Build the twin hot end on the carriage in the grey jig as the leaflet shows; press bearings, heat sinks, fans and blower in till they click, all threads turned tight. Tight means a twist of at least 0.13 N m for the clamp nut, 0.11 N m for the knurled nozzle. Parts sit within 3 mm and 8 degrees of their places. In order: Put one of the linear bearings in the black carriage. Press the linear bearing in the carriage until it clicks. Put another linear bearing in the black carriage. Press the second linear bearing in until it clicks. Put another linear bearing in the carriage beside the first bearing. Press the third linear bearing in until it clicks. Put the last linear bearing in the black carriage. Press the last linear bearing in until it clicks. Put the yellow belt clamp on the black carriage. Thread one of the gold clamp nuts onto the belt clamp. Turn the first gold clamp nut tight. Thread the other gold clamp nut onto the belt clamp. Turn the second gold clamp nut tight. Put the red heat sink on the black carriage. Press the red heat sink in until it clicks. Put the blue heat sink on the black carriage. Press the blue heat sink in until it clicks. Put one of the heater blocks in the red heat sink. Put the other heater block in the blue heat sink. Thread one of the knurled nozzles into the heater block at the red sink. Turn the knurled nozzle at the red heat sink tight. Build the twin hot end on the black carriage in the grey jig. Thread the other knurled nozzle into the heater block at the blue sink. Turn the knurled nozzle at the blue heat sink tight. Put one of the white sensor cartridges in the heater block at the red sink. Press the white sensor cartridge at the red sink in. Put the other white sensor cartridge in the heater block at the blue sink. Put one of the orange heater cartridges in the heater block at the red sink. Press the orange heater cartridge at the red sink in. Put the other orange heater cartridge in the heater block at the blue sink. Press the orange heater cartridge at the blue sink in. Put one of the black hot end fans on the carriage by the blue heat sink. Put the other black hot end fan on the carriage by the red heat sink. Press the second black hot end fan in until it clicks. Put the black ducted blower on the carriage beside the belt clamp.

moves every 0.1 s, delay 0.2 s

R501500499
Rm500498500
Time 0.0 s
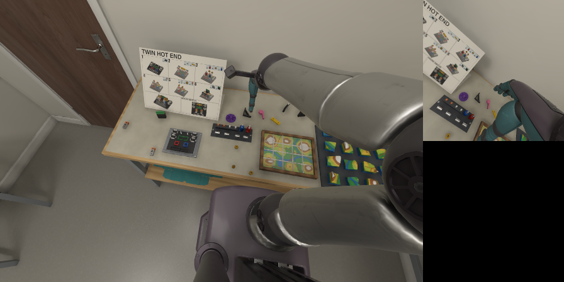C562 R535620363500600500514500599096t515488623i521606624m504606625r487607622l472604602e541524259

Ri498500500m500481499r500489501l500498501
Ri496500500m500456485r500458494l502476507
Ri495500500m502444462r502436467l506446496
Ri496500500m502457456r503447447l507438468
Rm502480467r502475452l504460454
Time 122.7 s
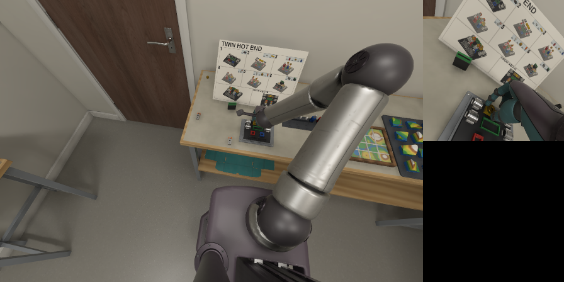C562 R556690377502600505525495597000t503537625i527555626m507544574r491541566l479540560e576561316

Rt507503499i496496498
Rt508503499i496496498
Rt509504498i495496498
Rt509504498i495496498
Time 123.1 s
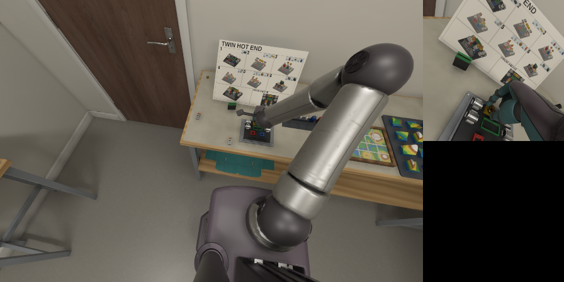C562 R556690377502600505525495597000t505536625i524556627m507544574r491541566l479540560e576561316

Rt509505498i495495498
Rt508506498
hold
Rt503499500i499501500
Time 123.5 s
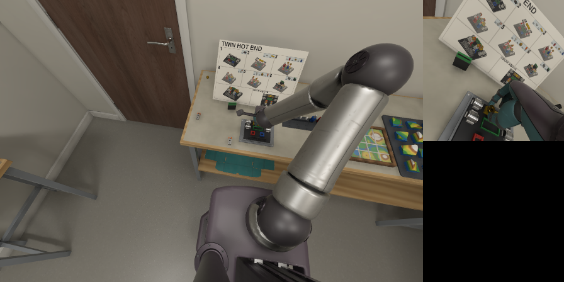C562 R556690377502600505525495597004t511533625i517559627m507544574r491541566l479540560e576561316

Rt502496500i499504500
Rt501495500i500504500
Rt496497500i504503500
Rt490501500i509499500
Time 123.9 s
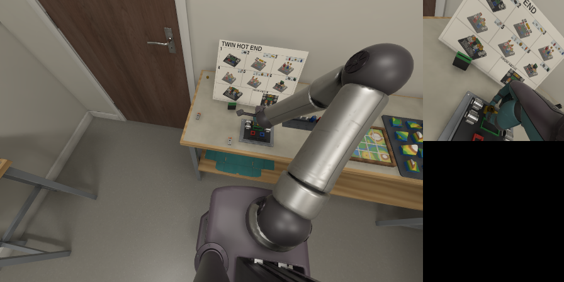C562 R556690377502600505525495597006t515532625i515561627m507544574r491541566l479540560e576561316

Rt487505500i512495500
Rt490507500i510493500
Rt496508500i504493499
Rt503508500i498492499
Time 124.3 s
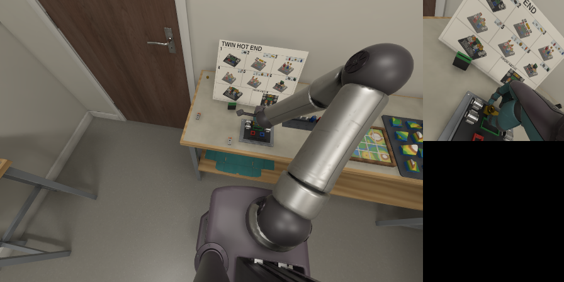C562 R556690377502600505525495597008t507530625i524562627m507544574r491541566l479540560e576561316

Rt506508499i495492498
Rt507505500i496495499
Ri496496499
Rt507504500
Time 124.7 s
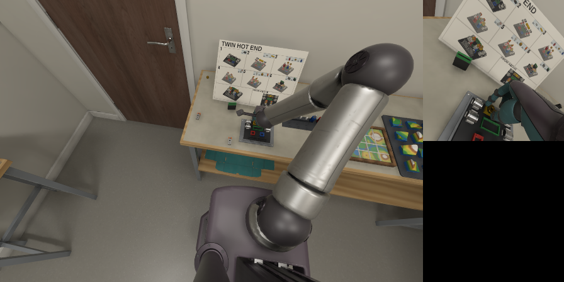C562 R556690377502600505525495597000t504537625i526555626m507544574r491541566l479540560e576561316

Rt507503499i496496498
Rt509503499i496496498
Rt509504498i495496497
Rt510505499i495495498
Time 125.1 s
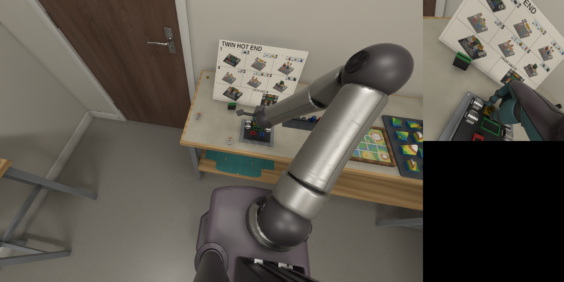C562 R556690377502600505525495597000t505536625i523556627m507544574r491541566l479540560e576561316

Rt509506498
Rt508507498i498494498
Rt504499500i498500500
Rt502496500i498503500
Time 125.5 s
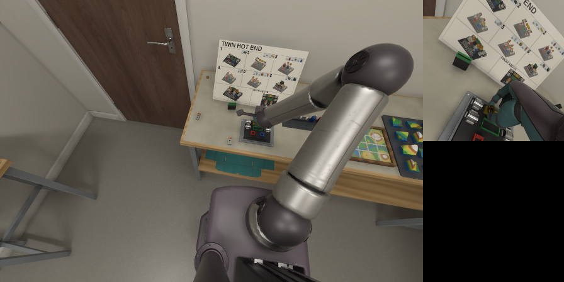C562 R556690377502600505525495597004t512533625i517560627m507544574r491541566l479540560e576561316

Rt501495500i499504500
Rt498497500i502503500
Rt492500500i507501500
Rt487504500i511497500
